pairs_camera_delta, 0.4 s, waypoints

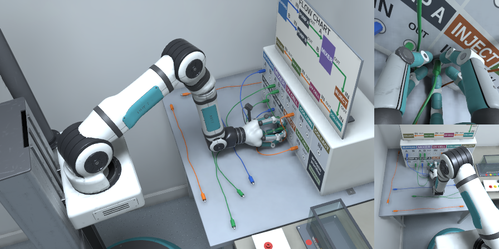R 343 16 1496, 96 -15 22, 23 87 -44, 32, tips 0 -24 147, 21 -7 147, 14 19 147, -14 19 147, -22 -8 147. Camera 1170, -10 -69 -72

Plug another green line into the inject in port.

position x=-14 y=+3 z=-2 rotation rx=-0.2 ry=-0.4 rz=+0.4 grip=-2 thumb thumb_x=+0 thumb_y=+2 thumb_z=-1 index index_x=+1 index_y=+0 index_z=+0 middle middle_x=+0 middle_y=-1 middle_z=+0 ring ring_x=+0 ring_y=+0 ring_z=+1 little little_x=-3 little_y=-1 little_z=+1
